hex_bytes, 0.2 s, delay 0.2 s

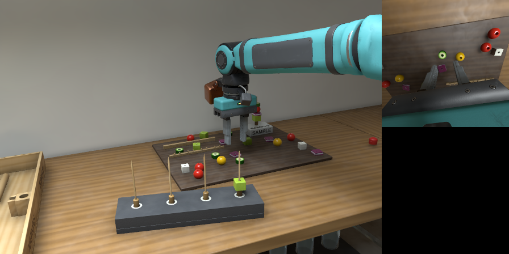R 109 338 879, 0 100 -1, -91 -1 -41, 39. Base. Camera 419, -2 32 95, 100 5 0

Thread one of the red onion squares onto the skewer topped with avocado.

7D17DC86080A8037F3A5B800800800
